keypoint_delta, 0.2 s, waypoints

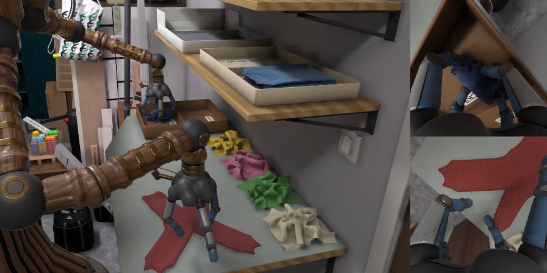R -18 664 863, 0 100 0, 92 0 39, 45, tips 0 -33 179, 146 0 157, 0 32 179, -146 0 157. L -221 722 1882, 1 100 0, -27 0 96, 24, tips 0 20 179, 55 0 179, 0 -24 179, -55 0 179. Camera 1552, 1 41 91, 100 -3 0

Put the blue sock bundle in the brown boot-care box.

R500500500496500498504500501t500500500i500500500m500500500r500500500 L499502500491499539512500462t500528499i510500499m500485499r490500500
